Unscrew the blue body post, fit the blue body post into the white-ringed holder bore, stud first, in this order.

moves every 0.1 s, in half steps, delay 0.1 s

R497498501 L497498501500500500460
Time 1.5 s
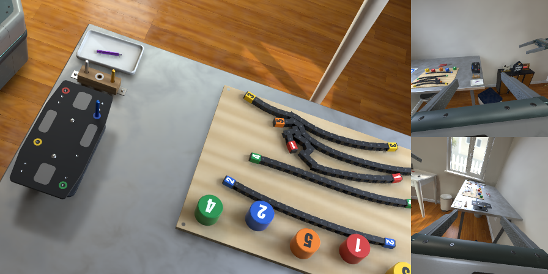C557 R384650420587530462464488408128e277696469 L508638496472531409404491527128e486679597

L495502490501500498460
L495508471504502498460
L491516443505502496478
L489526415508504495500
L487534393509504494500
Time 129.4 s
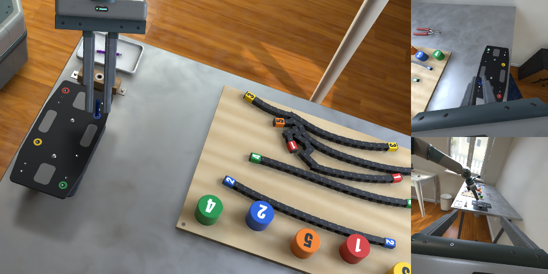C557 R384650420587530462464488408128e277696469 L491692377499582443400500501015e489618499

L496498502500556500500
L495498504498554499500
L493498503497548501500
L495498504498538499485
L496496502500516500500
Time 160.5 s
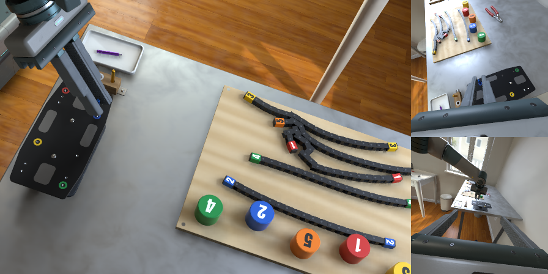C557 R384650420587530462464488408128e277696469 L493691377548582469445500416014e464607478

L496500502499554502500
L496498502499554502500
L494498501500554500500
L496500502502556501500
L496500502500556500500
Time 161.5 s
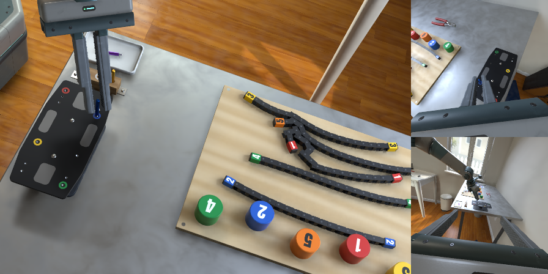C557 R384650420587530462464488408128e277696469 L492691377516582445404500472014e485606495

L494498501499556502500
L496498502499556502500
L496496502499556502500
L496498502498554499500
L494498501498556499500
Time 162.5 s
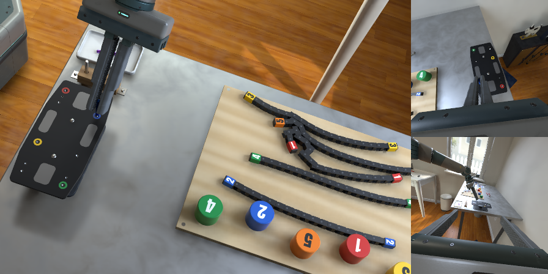C557 R384650420587530462464488408128e277696469 L491692377478582447407499537004e484621494

L499496502498472499500
L502496501498458499500
L502496501500450500500
L502496501500448500500
L502496501500448500500
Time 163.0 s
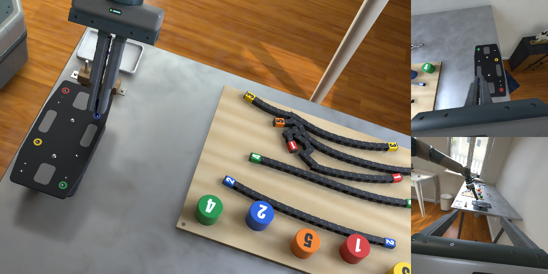C557 R384650420587530462464488408128e277696469 L491692377493582444401500512004e488616498

Re500500500 L502496501497446501500e490450486
L502496501497446501500
L503496502497446501500
L503496502500446500500
L503496502500446500500
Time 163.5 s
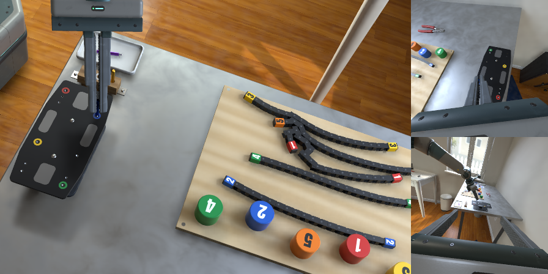C557 R384650420587530462464488408128e277696469 L492692377516582445404500472004e485606495

L502496504500446500500
L502494504498444499500
L501494503497444501500
L501494503497444501500e456518461
L502494504497446501500
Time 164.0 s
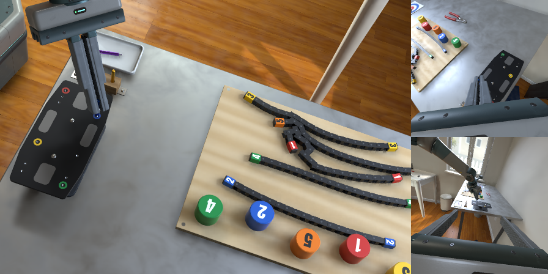C557 R384650420587530462464488408128e277696469 L492692377533582454419500442004e477603488

L502494504498446499500
L502492504498446499500
L502492504498446499500
L501492503498446499500
L501490503498446499500
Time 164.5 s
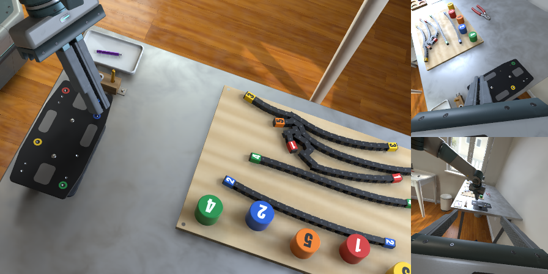C557 R384650420587530462464488408128e277696469 L493692378549582471448501415004e466608480

L501490503498452499500
L500490504498462499500
L500490504497476498500
hold
hold
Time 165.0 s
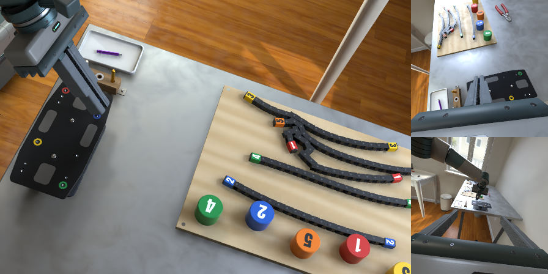C557 R384650419587530462464488408128e277696469 L493692378554582482467500406004e455613473

hold
hold
L499490502498510499511
L500490500498520499500
L500490500498534499500
L496502502500544500500
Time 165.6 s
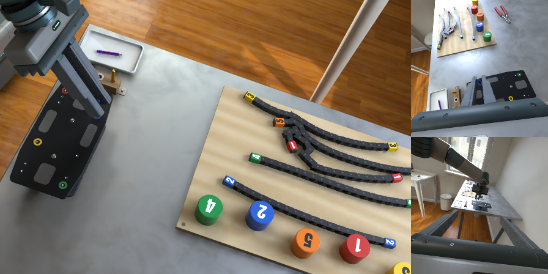C557 R383650420587530462464488408128e277696469 L493690378553582478462500407015e459610475

L499502502500550500500
L496502502502554501500
L496500502500554500500
L496498502500554500500
L496500502499554502500
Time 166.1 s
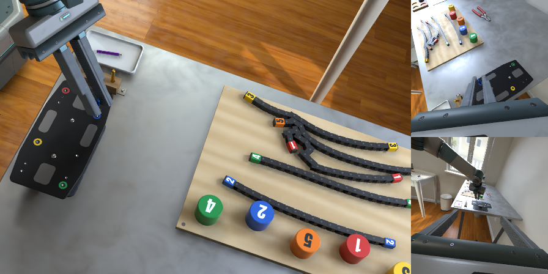C557 R384650420587530462464488408128e277696469 L493691377543582462433500425015e473606484

L496498502499556502500e549496538
L496498502501556503500
L496498500500556500500
L497498501500554500500
L494498501500554500500
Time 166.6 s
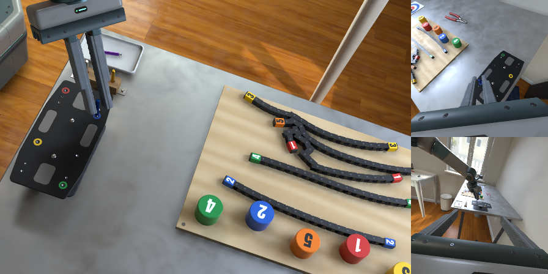C557 R384650420587530462464488408128e277696469 L492691377526582449411500455015e482605492

L496498502499554502500
L496498502499554502500
L496500502499556502500
L496498502498556499500
L496498502500556500500
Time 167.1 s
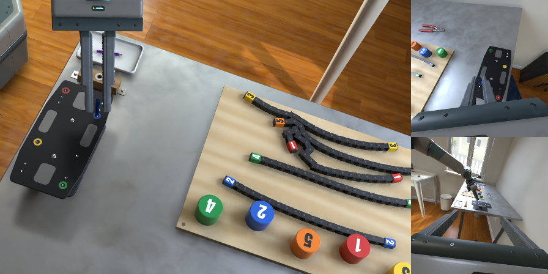C557 R384650420587530462464488408128e277696469 L492691377505582443401500490015e488611498

L496496502498556499500
L494496501500556500500
L493498503500554500500
L493498503500548500500
L495498504498538499485
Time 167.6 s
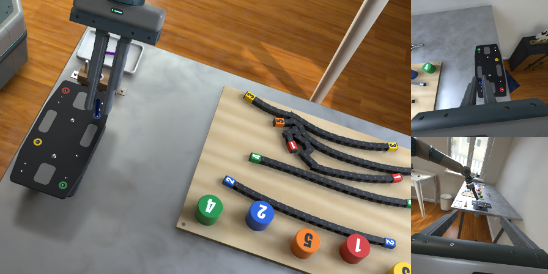C557 R384650420587530462464488408128e277696469 L491691377485582445404500527015e486620496

L495498504498516499500
L499498502498494499500
L501498503500472500500
L502498501500458500500
L502498501500450500500
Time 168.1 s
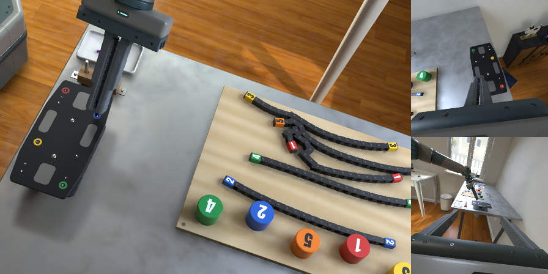C557 R384650420587530462464488408128e277696469 L491691377483582446405500530004e486620497

L502498501498448499500
L503498502498446499500
L503498502499446502500
L503498502499446502500
L501496503499446502500
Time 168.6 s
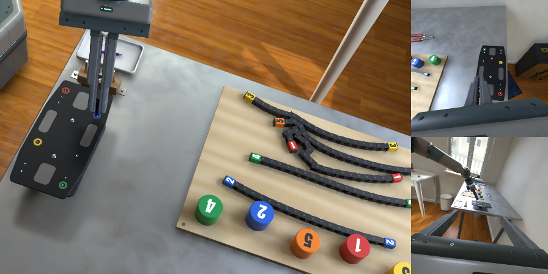C557 R384650420587530462464488408128e277696469 L492691377505582443400500490004e487611497

L501496503500446500500e467466465
L501496503500446500500
L502496504500446500500
L502496504500446500500
L502496504497446501500
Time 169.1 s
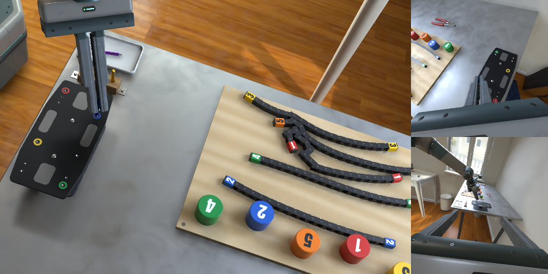C557 R384650420587530462464488408128e277696469 L492692377524582448409500459004e481605491

L502494504497444501500
L502494504498444499500
L502494504500446500500
L501494503500446500500
L501492503498446499500
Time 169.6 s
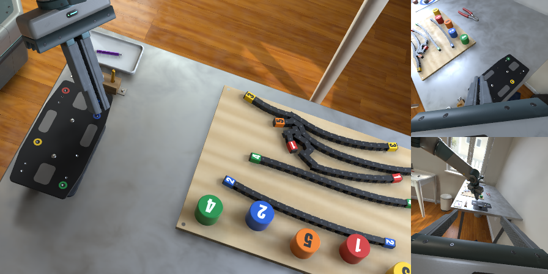C557 R384650420587530462464488408128e277696469 L492692377542583463433501426004e471605483

L500492504498446499500
L500492504497448498500
L500490504497454498500
L500490504498462499500
L500490504498476499500
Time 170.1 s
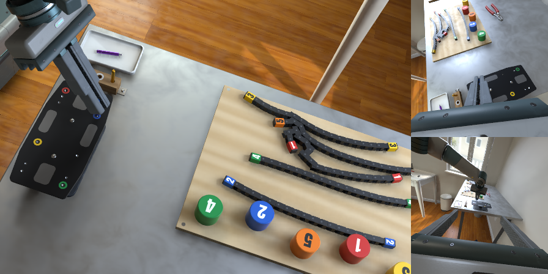C557 R384650420587530462464488408128e277696469 L493692378553582479462501408004e458611475

hold
hold
L499490502498498499500
hold
hold
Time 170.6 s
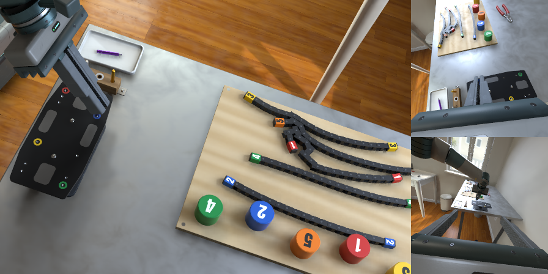C557 R384650420587530462464488408128e277696469 L493692378553583482468501405004e454613473

hold
L499490502498510499511
L499490502498520499500
L496496502498534499500e552472526
L498504503500544500500
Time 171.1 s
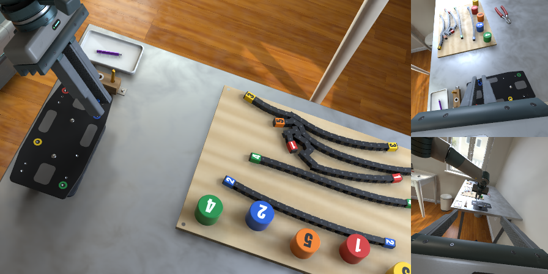C557 R383650420587530462464488408128e277696469 L493690378553582479463500407015e458610475

L499502502500552500500
L498502503500554500500
L497500501499556502500
L494500501499554502500
L494500501499554502500
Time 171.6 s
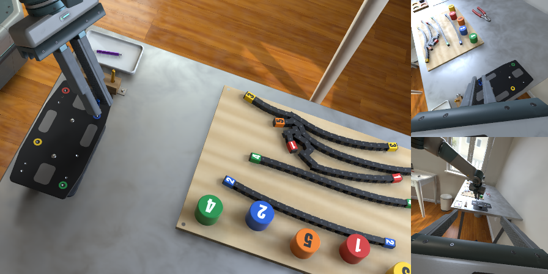C557 R384650420587530462464488408128e277695470 L493691377543582462433500425015e472605484

L494498501500554500500
L496498502500556500500
L496498502500556500500
L497498501499556502500
L497498501499554502500
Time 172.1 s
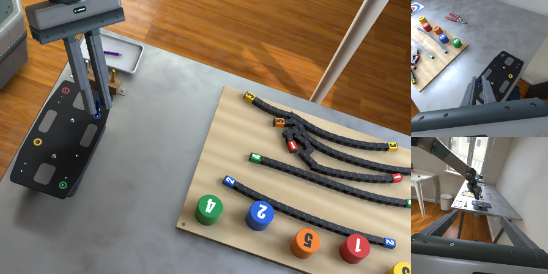C557 R384650420587530462464488408128e277695470 L492691377524582448409500458015e482605492

L497498501500554500500
L496498502500554500500
L494498501500556500500
L496496502499556502500
L495498504499556502500
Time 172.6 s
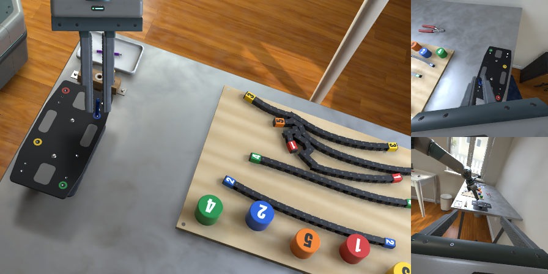C557 R384650420587530462464488408128e277695470 L491691377504582443400500494015e487611497

L496498502500554500500
L496498502498556499500
L493498503498554499500
L493498503498548499500
L495498504500538500485
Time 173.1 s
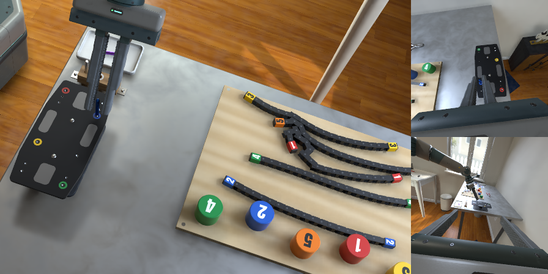C557 R384650420587530462464488408128e277695470 L491691377483582445404500529015e486620496

L496498502500516500500
L496498502500494500500
L498496503498472499500
L501494503498460499500
L501496503498452499500
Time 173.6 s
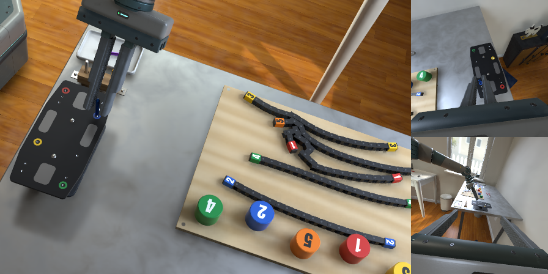C557 R384650420587530462464488408128e277695470 L491692377485582445404500527004e486619497

L502496504500448500500
L502496504499446502500e500452496
L502496504499446502500
L502496504499446502500
L502496504500446500500
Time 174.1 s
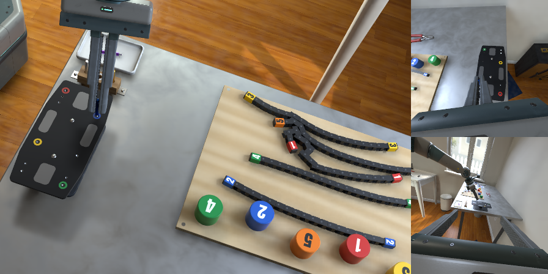C557 R384650420587530462464488408128e277696469 L491692377503582443400500494004e487610497

L502496504500444500500
L502494504500444500500
L502494504499444502500
L502494504499446502500
L501494506499446502500e457506459
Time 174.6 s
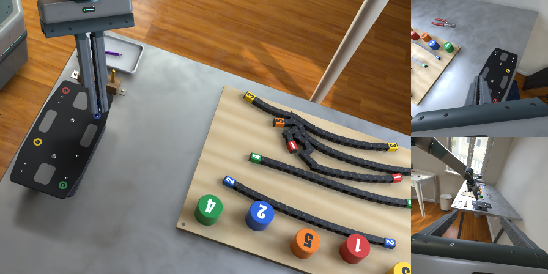C557 R384650420587530462464488408128e277696469 L492692377526582449411500455004e481604491

L501494506498446499500
L501494506498446499500
L501492506498446499500
L500492504500446500500
L500492504500446500500
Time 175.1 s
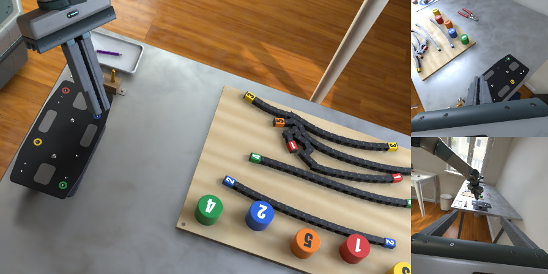C557 R384650420587530462464488408128e277696469 L493692377541582460430500428004e471605483

L500490504498446499500
L500490504498446499500
L500490504497452498500
L500488504498462499500
L498488503497476498500
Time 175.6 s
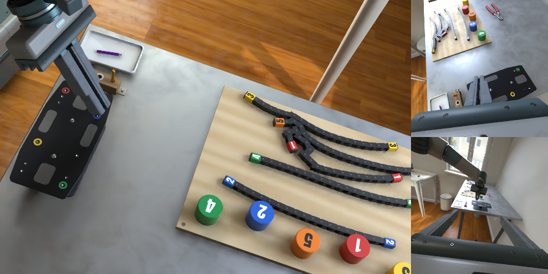C557 R384650420587530462464488408128e277696469 L493692378552583479462501407004e457611474

hold
L498488503
hold
hold
hold
